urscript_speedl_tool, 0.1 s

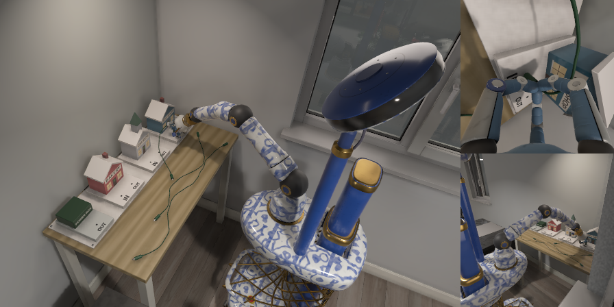R -192 1209 1443, -50 75 43, -39 -64 66, 0, tips 0 -7 131, 8 4 134, -8 4 133. Base. Camera 1277, 6 68 73, 100 -9 0

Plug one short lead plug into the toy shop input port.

speedl(in_tool([-0.008, -0.023, 0.023, 0.00, 0.00, 0.00]), a=5)
rq_move(242)
set_thumb([0.000, 0.000, 0.000])
set_index([0.000, 0.000, 0.000])
set_middle([0.000, 0.000, 0.000])
set_base([0.000, 0.000, 0.00])
